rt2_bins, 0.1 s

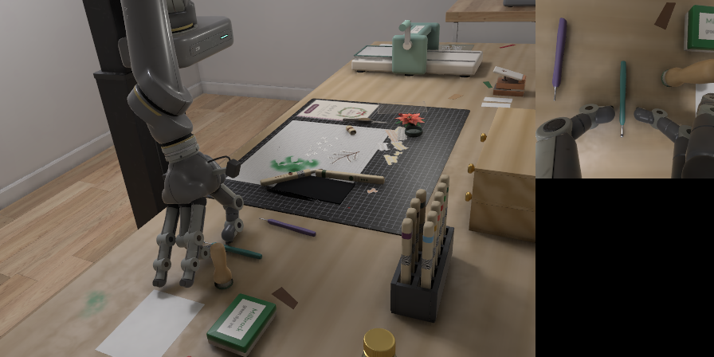R 514 -504 8, 31 -7 -95, -3 -100 7, 28, tips 0 -27 158, 30 123 159, 0 24 161, -30 125 157. Camera 985 -1066 522, -47 75 -47, 87 48 -11

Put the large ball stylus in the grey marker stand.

0 128 128 127 128 128 128 208 128 128 128 128 128 128 128 128 128 128 128 128
